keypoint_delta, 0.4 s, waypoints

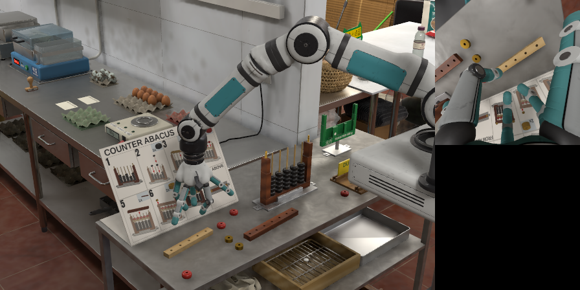R -69 868 1486, 1 100 0, -72 1 70, 41, tips 0 -28 146, 113 -36 129, 17 23 147, -17 23 146, -112 -36 129. Base. Camera 987, 0 41 91, 100 0 0

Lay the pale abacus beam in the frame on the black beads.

R480568482499500499498500498t500500500i500500500m500500500r501499500l500500500
